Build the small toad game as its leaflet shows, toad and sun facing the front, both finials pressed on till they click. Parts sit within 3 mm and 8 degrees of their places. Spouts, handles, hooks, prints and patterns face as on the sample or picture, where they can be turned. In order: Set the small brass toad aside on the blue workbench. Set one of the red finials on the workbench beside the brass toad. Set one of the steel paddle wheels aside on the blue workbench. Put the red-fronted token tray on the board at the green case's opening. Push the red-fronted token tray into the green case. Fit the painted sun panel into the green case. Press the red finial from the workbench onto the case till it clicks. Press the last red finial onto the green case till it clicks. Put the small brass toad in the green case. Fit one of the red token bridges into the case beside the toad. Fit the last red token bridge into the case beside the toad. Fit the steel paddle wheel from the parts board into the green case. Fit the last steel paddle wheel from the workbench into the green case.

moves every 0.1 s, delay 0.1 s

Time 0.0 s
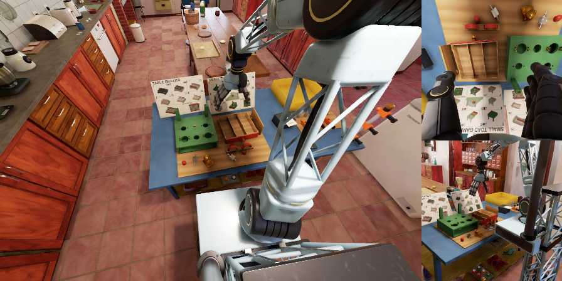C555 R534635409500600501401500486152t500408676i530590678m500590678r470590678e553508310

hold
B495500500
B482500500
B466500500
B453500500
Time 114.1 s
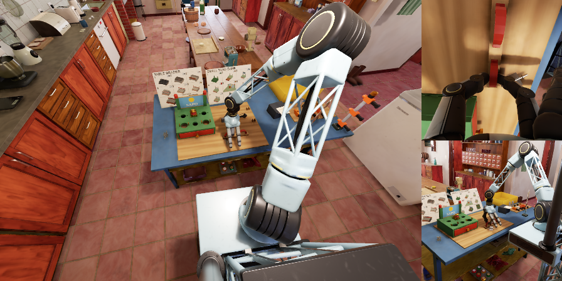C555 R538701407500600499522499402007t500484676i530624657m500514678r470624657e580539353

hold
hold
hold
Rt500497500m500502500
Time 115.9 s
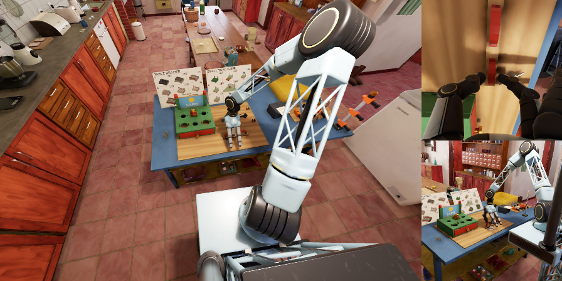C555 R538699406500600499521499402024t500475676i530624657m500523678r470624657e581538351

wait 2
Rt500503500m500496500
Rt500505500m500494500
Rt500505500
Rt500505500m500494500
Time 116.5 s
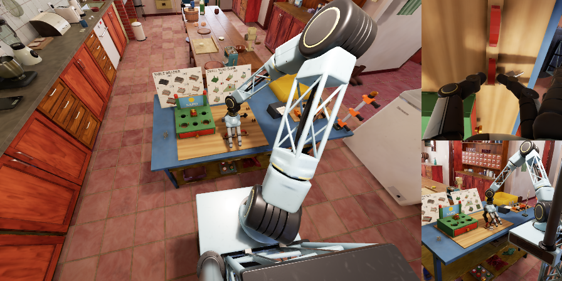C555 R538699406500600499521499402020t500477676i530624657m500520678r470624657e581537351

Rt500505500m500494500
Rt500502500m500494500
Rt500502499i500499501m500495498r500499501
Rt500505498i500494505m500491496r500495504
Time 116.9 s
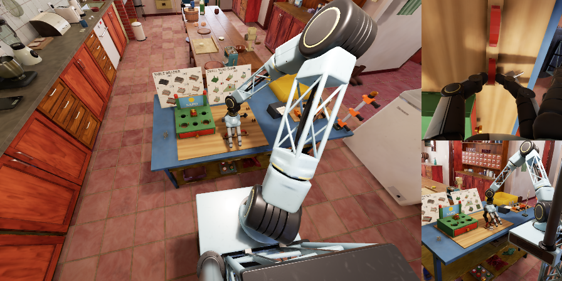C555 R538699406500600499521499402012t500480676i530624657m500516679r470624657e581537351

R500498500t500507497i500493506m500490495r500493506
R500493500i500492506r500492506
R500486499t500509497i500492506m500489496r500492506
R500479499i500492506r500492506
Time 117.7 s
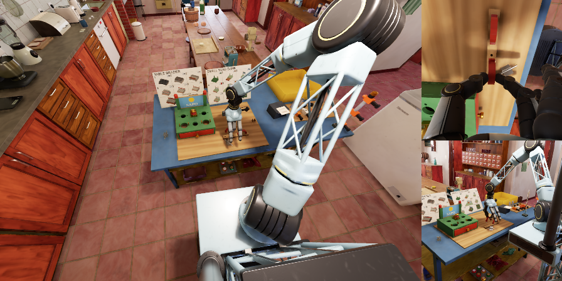C555 R538683406500600500521500402011t500481676i530607670m500515679r470608669e582530342

R475458522499500500500i500492505r500492504
R463476533i500494503r500492504
R456495539r500493504
R453508542
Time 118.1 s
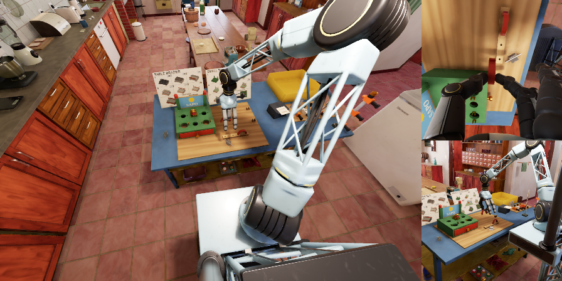C555 R526668416500600499521499402010t500481676i530599675m500515678r470598674e579527339

R454513541i500497501
R454514540
R455514539
R458513537
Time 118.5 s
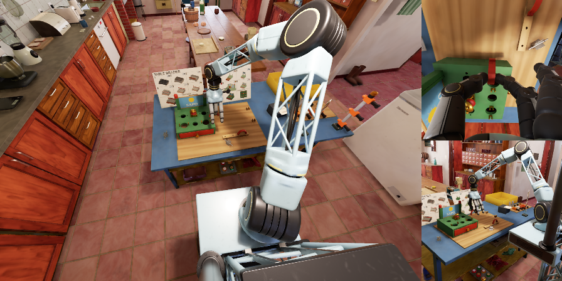C555 R507673432500600498521498402010t500481676i530596676m500515678r470595676e569539356

R464512532
R473509523501500500500
R482506516
R489503510
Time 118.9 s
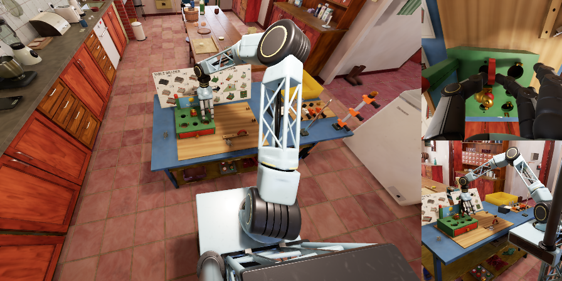C555 R494677444501600497521497402010t500481676i530595676m500515678r470595676e560551367

R493502506
R496501504
R498500503
hold
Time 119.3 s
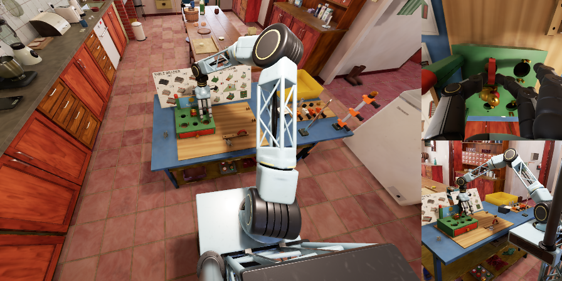C555 R491678446500600498521498402010t500481676i530595676m500515678r470595676e557554370

hold
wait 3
R500500501
R500502501
R500503500
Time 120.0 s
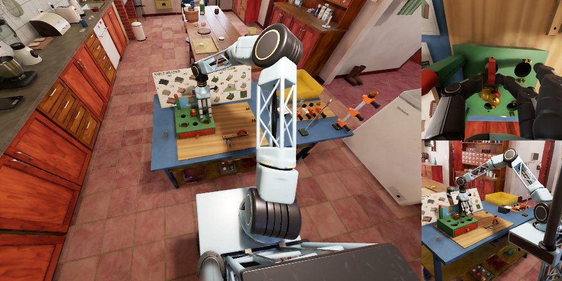C555 R491678447500600498521498402010t500481676i530595676m500515678r470595676e557554370

R500504499
R500503500
R500504500
R500504500
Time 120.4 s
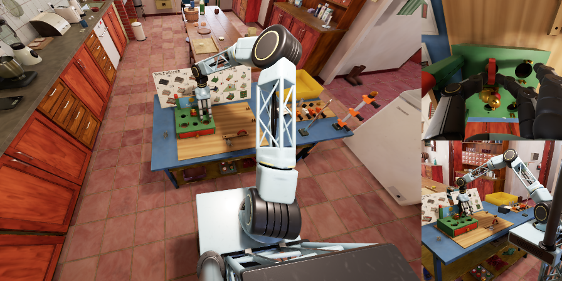C555 R491680447500600498521498402010t500481676i530595676m500515678r470595676e556555370

R500504499
R500505499
R500506500
R500505500
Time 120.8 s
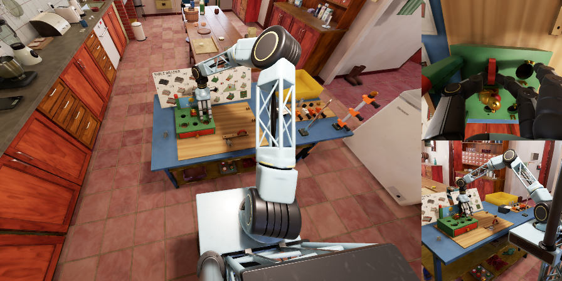C555 R491682447500600498521498402010t500481676i530595676m500515678r470595676e556555371

hold
R500500500t500508497i500499500m500490496
hold
R500500500
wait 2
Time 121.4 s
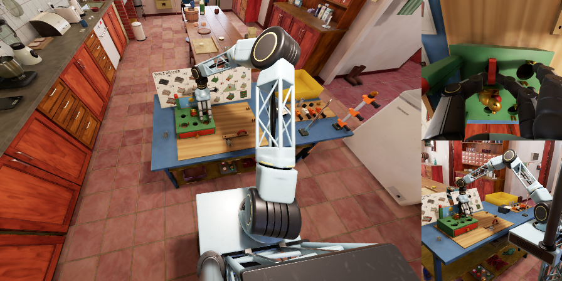C555 R491682447500600498521498402010t500482676i530594676m500515678r470595676e556556371

hold
Rt500506498m500491497
R501500500t500502499m500497499
Rt500499500m500501500
hold
Rt500499500
Rt500499500m500501500
Rt500497500i500502499m500503500r500502499
Rt500494500i500510495m500507500r500510495
Ri500520489m500505500r500517491
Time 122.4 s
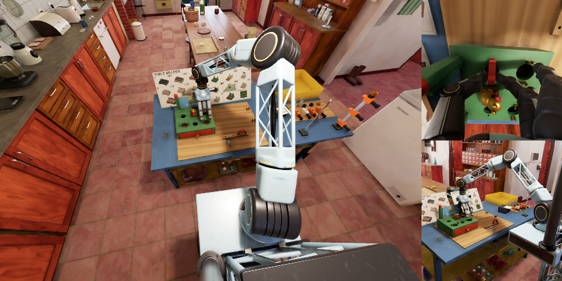C555 R491682447500600498521498402015t500479676i530594676m500518678r470595676e556556371

Rt500497500r500518489
Ri500515490r500515490
Ri500512491r500511491
Ri500510492r500510492
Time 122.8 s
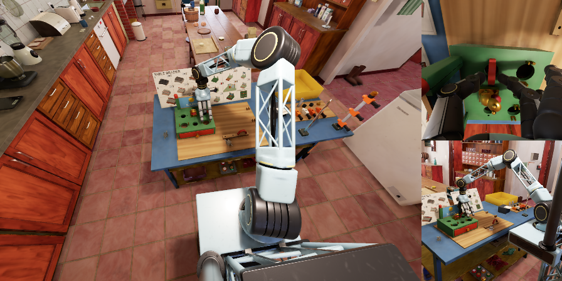C555 R491682447500600498521498402025t500475676i530614665m500523679r470614666e556556371

R500496500r500507494
R500491500i500504497
R500487500r500502498
R500486500
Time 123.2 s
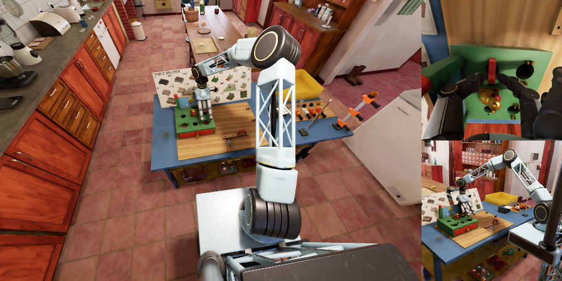C555 R491681447500600498521498402025t500475676i530624658m500523679r470624658e556555370

R500490500
hold
hold
hold
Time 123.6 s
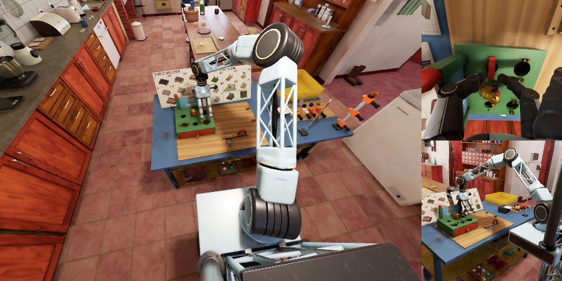C555 R491677447500600498521498402025t500475676i530625657m500523679r470624657e557553369

R501500500t500504500m500496500
Rt500506500m500494500
R502500501
R503500501t500506500m500494500
Rt500506500m500494500
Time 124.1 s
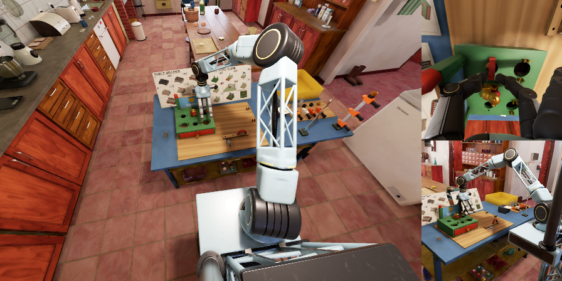C555 R492677447500600498521498402015t500480676i530625657m500518679r470624657e557553369

Rt500506500m500494500
R500501500t500506500m500494500
R500503500t500506500m500494500
R501505500t500506500
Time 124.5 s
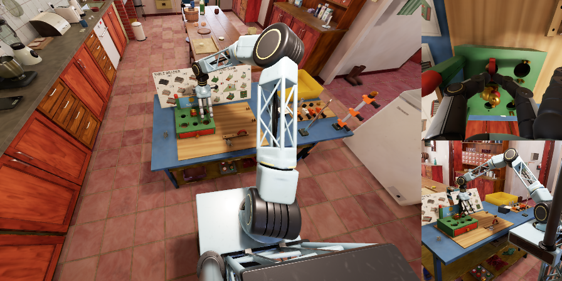C555 R492677447500600498521498402001t500486676i530625657m500511679r470624657e557553369

R500506500t500503499m500495498
R500506500t500506498i500497502m500490496r500496504
R500506500t500504498i500494505m500492497r500493506
Rt500507497i500493506m500487495r500493506
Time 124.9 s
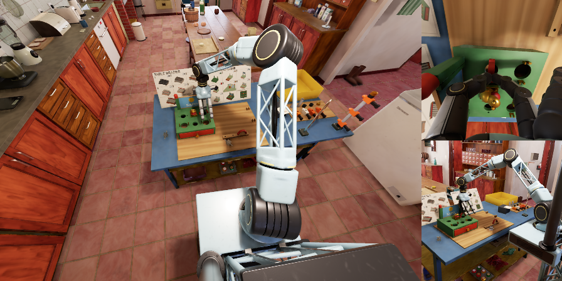C555 R492679447500600498521498402000t500489676i530623659m500508678r470623658e557554370

R500500500t500508496i500492506m500486494r500492506
Rt500509496i500492506m500485494r500492506
Ri500492506m500485493r500492506
Rt500509496i500492505m500484493r500492505
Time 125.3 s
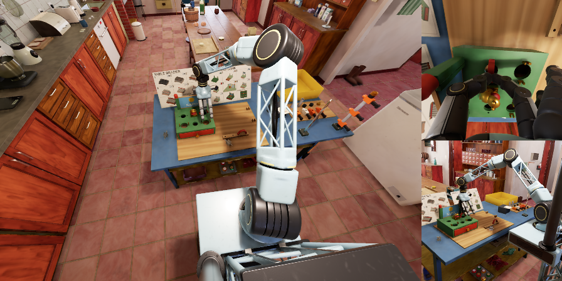C555 R493679447500600498521498402000t500490676i530614666m500508678r470613666e557554370

Ri500492505r500492505
Ri500492505r500493504
R499500500i500492505r500492504
R497500499t500505498i500492505m500491496r500492505
